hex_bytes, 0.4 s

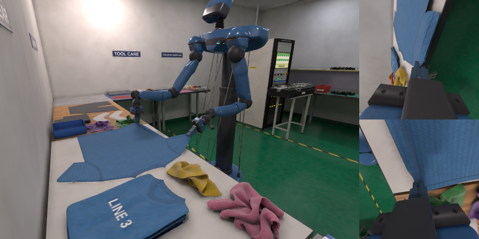R -348 455 1427, 0 100 0, -83 0 -55, 5. L 57 438 1084, -69 50 -53, 39 87 31, 4. Base. Camera 1278, 0 29 96, 100 1 0

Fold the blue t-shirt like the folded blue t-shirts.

8025DF7C3800800800EDF7D1869600747867858EF7800800800
